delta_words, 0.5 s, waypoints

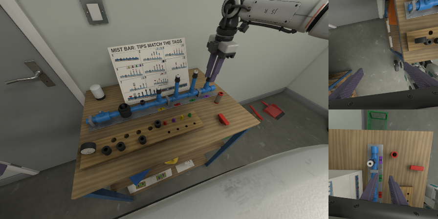R 228 303 482, 0 100 1, 24 1 -97, 34. L -444 275 39, 0 100 0, 95 0 31, 128. Base. Head -18 49. Camera 465, 0 75 66, 100 0 0

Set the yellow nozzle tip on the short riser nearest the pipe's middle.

R left 116 down 72 near 134 tipnear 1 close 4 L right 0
